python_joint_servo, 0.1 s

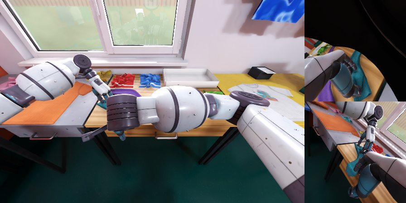R joints 109 21 -82 131 42 -93 74, 531 151 803, -1 1 -100, 88 48 0, 60, tips 22 18 154, 30 98 155, 6 99 154. L joints 104 51 -64 83 112 -95 -86, 741 292 783, 0 0 -100, 46 89 0, 60, tips 22 -18 152, 30 -98 155, 5 -98 155. Torso joints 268. Base. Head 0 42. Camera 264 0 1223, 74 0 -67, 0 -100 0
right.servo_j([1.903, 0.362, -1.430, 2.287, 0.740, -1.618, 1.299])
right.gripper.move(0.060)
right.move_thumb(0.022, 0.018, 0.154)
right.move_index(0.030, 0.098, 0.155)
right.move_middle(0.006, 0.099, 0.154)
left.servo_j([1.816, 0.887, -1.109, 1.450, 1.959, -1.653, -1.495])
left.gripper.move(0.060)
left.move_thumb(0.022, -0.018, 0.152)
left.move_index(0.030, -0.098, 0.155)
left.move_middle(0.005, -0.098, 0.155)
torso.move(0.268)
base.move(0.000, 0.000, 0.000)
head.move(0.001, 0.732)

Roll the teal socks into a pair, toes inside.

right.servo_j([1.903, 0.362, -1.429, 2.286, 0.740, -1.617, 1.298])
left.servo_j([1.818, 0.879, -1.111, 1.438, 1.952, -1.655, -1.499])
left.move_thumb(0.021, -0.018, 0.153)
left.move_index(0.030, -0.098, 0.154)
left.move_middle(0.006, -0.099, 0.155)
